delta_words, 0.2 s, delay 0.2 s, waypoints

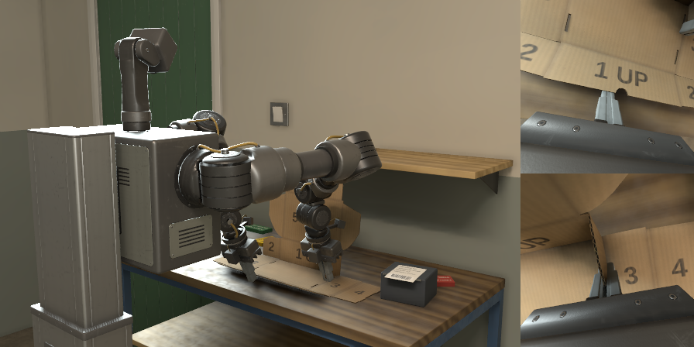R 191 581 1672, 23 94 27, 76 0 -65, 3. L -28 570 1642, 32 91 26, 74 -7 -67, 0. Base. Camera 598, 0 17 99, 100 1 0

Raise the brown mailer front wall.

R down 19 tipnear 1 tipleft 1 open 1 L right 36 up 33 away 40 tipright 1 open 1 B500500500
